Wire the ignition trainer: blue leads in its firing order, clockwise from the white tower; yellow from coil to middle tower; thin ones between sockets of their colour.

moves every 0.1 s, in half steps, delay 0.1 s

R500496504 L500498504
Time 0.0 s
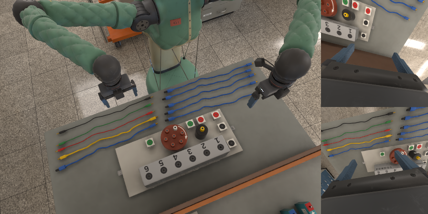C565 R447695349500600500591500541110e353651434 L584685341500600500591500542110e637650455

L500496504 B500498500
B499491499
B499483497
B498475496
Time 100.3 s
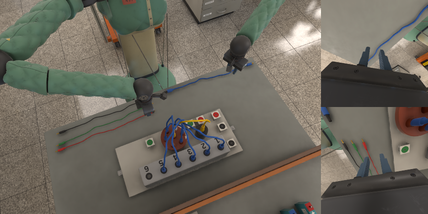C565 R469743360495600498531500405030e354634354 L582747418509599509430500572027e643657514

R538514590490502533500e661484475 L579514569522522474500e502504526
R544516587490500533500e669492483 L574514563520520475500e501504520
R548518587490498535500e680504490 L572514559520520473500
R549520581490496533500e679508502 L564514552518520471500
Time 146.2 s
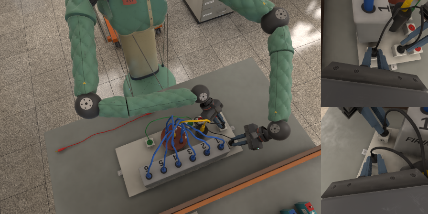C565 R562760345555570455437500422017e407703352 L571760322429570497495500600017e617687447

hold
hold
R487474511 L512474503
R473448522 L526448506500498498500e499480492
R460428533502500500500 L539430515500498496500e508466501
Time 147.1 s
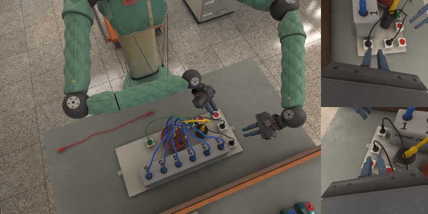C565 R548743357554573457438500422017e398695349 L582745331434575495492500600017e625676456

R419500576513496515500e462490499 L525518601502490474500
R410510566513494517500e454488499 L509528602504490472500
R400514557515490521500e442486500 L497532602506490470500
R390518541515488521500e430484503 L482532593506492472500
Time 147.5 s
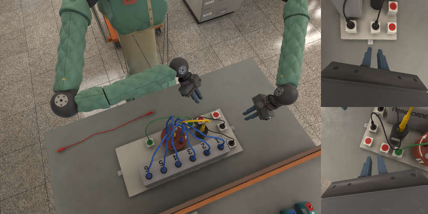C565 R530743372546582466441500420017e388691348 L587749353451587492484500599017e635669477

R386516528515488521500e420480505 L472530586506492472500
R383516514516486523500e416476510 L459526575506492472500
R380514500516484525500e409470512 L450520563506492474500
R383512488514482523500e409468516 L441516552506494476500
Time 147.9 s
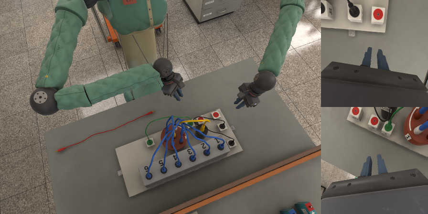C565 R506746377535592479449500414017e370686349 L580756370472596493477501597017e638664487

R386508479512482523500e415472520 L437510542507494478500
R384506472512482523500e413470524 L432508537507494480500
R386506467512480523500e419470525 L432506531507496480500
R387504465510480523500e428474527 L427502525507496480500
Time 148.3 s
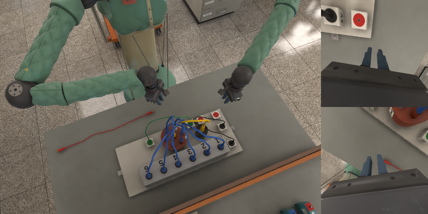C565 R481748372521597491461500408017e349679354 L566759379488599496473500596017e637660483

R389502461507482522507e432476529 L425502521507496482507
R391502461507482522500e436478528 L425500517507496482500
R391502461505482522500e446478528 L425500515507498482500
R389500457504482524500 L421498511505498482500
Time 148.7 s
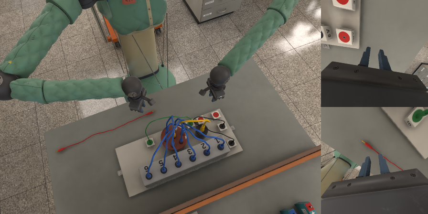C565 R457749363505600499475500403024e332673360 L550760383503600501470500595024e632658469

R391500455504482524500 L420496507505498484500
R393500455503482522500 L420496503507498484500e439492400
R393500455503482522500 L420496501507496484500
R393502455501482522500 L418494499505498484500
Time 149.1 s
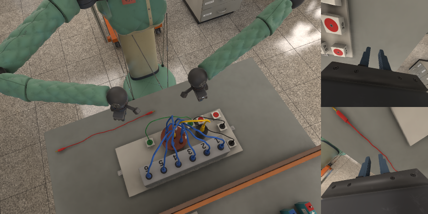C565 R434750353489599501489500401024e319668368 L533760384516599506468500595024e621656450

R395502457501482522500 L420496499505498484500
R397500459499484522500 L422492495505498484500e418502409
R395500457497484522500e470490524 L419492491505498484500e406498406
R395500457497482522500e472488524 L419490487507498484500
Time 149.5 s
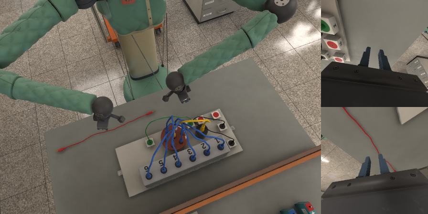C565 R410751343474596500502500400024e308667376 L515759382528595510467500594024e605655430

R393498457497482522500e472492526 L415490486507498484500
R393504461497484522500e472496526 L417494483505498484500
R393504459495484522500 L416490479505498484500
R397504459495484522500 L418490479507498482500
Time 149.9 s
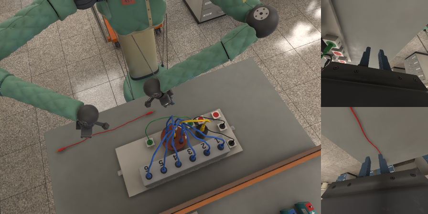C565 R386752332459591494515500401024e299664384 L496758378540591515465500594024e584654412

R395504459496482524500 L416492477507498482500
R393508461494482526500 L416496473507498480500
R401510462492482525500 L420498473509498477500e368510447
R418514469491482523500e489502513 L430502479509498477500e361486453
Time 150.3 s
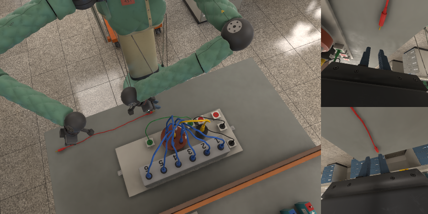C565 R363754323445582485528501404024e292665391 L478757372553582521463500593024e560656399

R436514476491482523500 L445504482509498479500e375490464
R463512488491486519500 L469506488507498484500e412506478
R486512497495490512500 L488512497505498486500
R500502500496494506500
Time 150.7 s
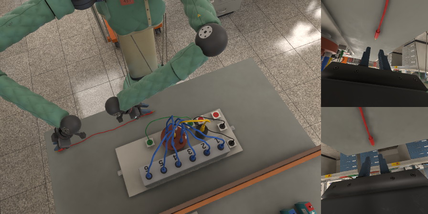C565 R351759318436572474538500408024e289665395 L467759368564572527461499592024e537653391

R502498502
hold
hold
L498498502
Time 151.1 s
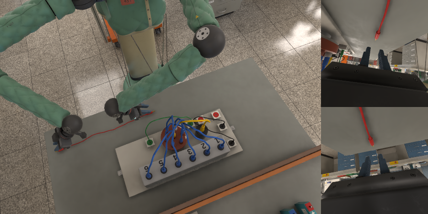C565 R351759318435571472540500408024e289665395 L467759368565571527461500592024e534654391

hold
R502498502 L502498502
R504496504 L504498504
R504496504 L504498504
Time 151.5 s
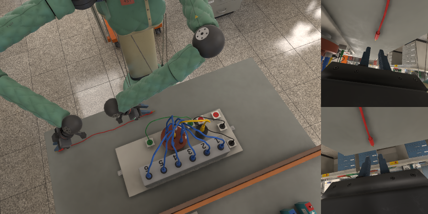C565 R351759318435571472540500408024e289666395 L467759368565571527461500592024e534654391

hold
hold
hold
R502512504 L502512504500498500500
R502526504 L504528504
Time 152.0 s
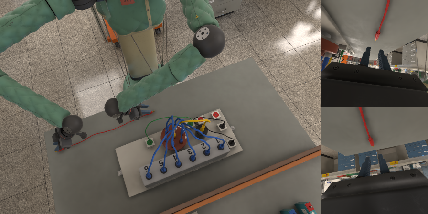C565 R351759318435571472540500408024e289666395 L467759368565571527461500592024e534654391

R502534502 L504536504
R500534502500502500500 L502534504
R500530504 L500532504
R502524504 L500524502
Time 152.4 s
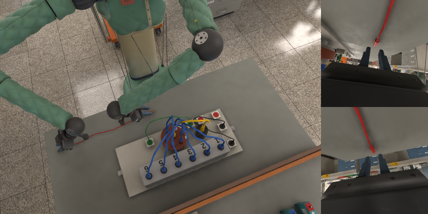C565 R351767318435571472539500408024e291668392 L468767368565571528461500592024e533660390

R502516504 L500518504
R500510502 L500514504
R500504502
hold
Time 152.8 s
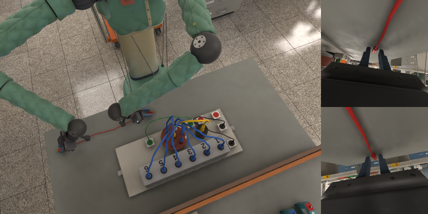C565 R351771318435571472539500408024e293669391 L468772368565571528461500592024e532663390

R502498502500500500476 L502498502500500500476
hold
hold
R500496504
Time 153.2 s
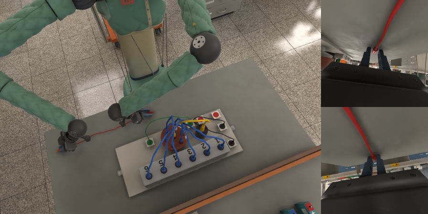C565 R351772318435571472539500408010e293669391 L468772368565570528461500592012e532663390

hold
hold
hold
hold
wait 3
